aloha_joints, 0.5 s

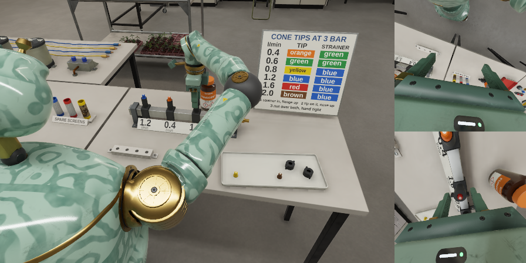R joints 119 38 -107 73 -108 108 -86, 590 -278 130, 0 1 -100, 99 -11 -1, 47. L joints 157 41 -89 110 -87 138 -153, 291 166 372, 1 0 -100, 0 100 0, 110. Torso joints 280. Base. Camera -195 -344 674, 75 6 -66, 5 -100 -4
[2.733, 0.714, -1.560, 1.924, -1.525, 2.402, -2.679, 1.00, 2.072, 0.662, -1.874, 1.276, -1.893, 1.890, -1.498, 0.43, 0.280, 0.000, 0.000, 0.000]

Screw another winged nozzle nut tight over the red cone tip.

[2.733, 0.714, -1.560, 1.924, -1.525, 2.402, -2.679, 1.00, 2.111, 0.649, -1.946, 1.274, -1.823, 1.842, -2.587, 0.43, 0.280, 0.000, 0.000, 0.000]
